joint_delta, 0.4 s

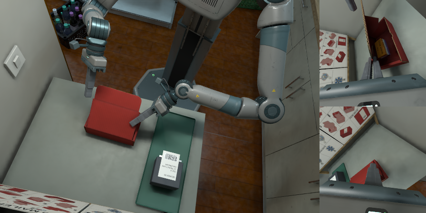R joints 30 28 -30 119 28 -90 73, 658 -178 1062, 61 18 -77, -36 -80 -47, 0. L joints 48 35 -82 114 7 -53 1, 628 26 980, 69 -43 -58, -69 -15 -70, 6. Torso joints 892. Base. Camera 960 189 1909, -44 -10 -89, -51 85 15

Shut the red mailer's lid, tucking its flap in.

R515404517500500371663500 L501499499496504502499494 B500500500
